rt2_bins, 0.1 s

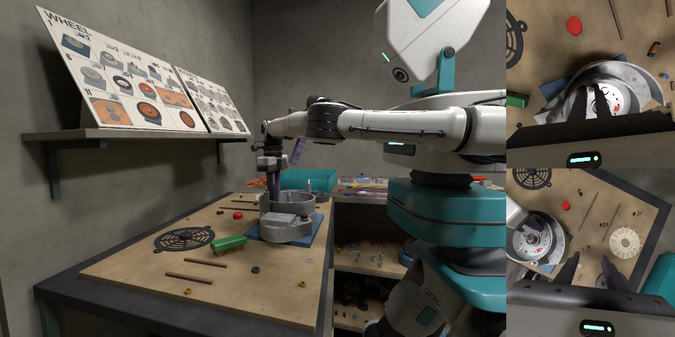R 428 -321 1063, 37 5 -93, 14 -99 0, 54. L 494 -101 936, 0 0 -100, -44 -90 0, 17. Base. Camera 413 709 1153, 18 -98 -11, -98 -18 -3

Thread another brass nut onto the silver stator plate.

0 128 128 128 128 128 128 147 128 128 131 128 128 128 199 128 128 128
